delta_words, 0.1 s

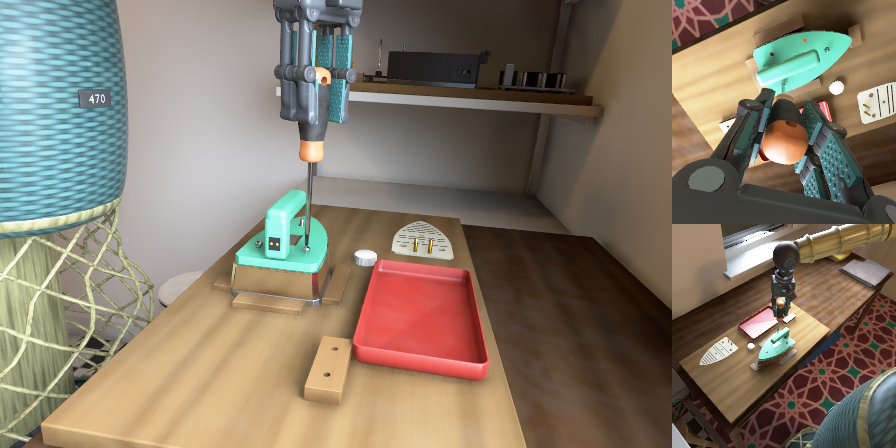R -21 35 526, 0 100 1, 74 0 68, 31. Camera 280, 2 31 95, 100 -5 0

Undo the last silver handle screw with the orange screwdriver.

R up 2 near 1 cw 26 close 10
